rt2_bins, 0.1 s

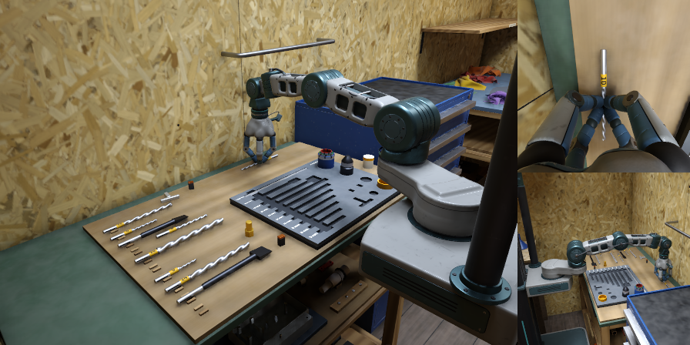R 765 -119 33, 4 0 -100, -71 71 -2, 6, tips 0 -13 156, 12 0 156, 0 12 156, -13 0 156. Base. Camera -178 757 567, 67 -62 -42, -69 -73 -3

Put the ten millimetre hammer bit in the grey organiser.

0 124 130 136 128 124 123 255 128 129 128 127 128 128 128 127 127 130 128 128 128 128 128
